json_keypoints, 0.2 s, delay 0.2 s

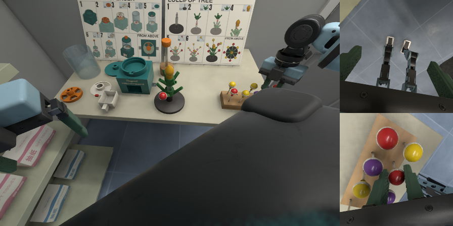R 262 -539 85, -18 6 -98, -98 -9 17, 25. L 363 104 221, 0 0 -100, 0 -100 0, 110. Base. Camera 168 -39 455, 48 -31 -82, -54 -84 0
{"right": {"points": [283.7, -545.8, 203.4, 284.5, -537.0, 81.6, 240.3, -540.8, 89.3]}, "left": {"points": [363.2, 103.9, 341.2, 363.3, 38.9, 221.2, 363.1, 168.9, 221.2]}, "base": [0.0, 0.0, 0.000]}

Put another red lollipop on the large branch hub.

{"right": {"points": [282.8, -545.3, 234.5, 281.2, -536.7, 113.2, 242.1, -540.0, 120.0]}, "left": {"points": [363.0, 103.9, 341.0, 363.0, 38.9, 221.1, 362.9, 168.9, 221.0]}, "base": [0.1, -0.1, 0.000]}
